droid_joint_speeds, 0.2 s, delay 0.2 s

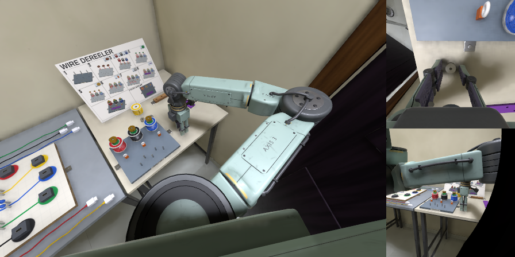R joints 65 100 -92 124 -83 83 116, 624 -18 809, 0 0 -100, 84 55 0, 37. Torso joints 617. Base. Head -10 54. Camera 228 -12 1338, 58 -10 -81, -17 -99 0

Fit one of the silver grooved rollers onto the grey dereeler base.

[0.00, 0.00, 0.00, 0.00, 0.00, 0.00, 0.00, 0.89, 0.000, 0.000, 0.000, 0.00, 0.00, 0.00]
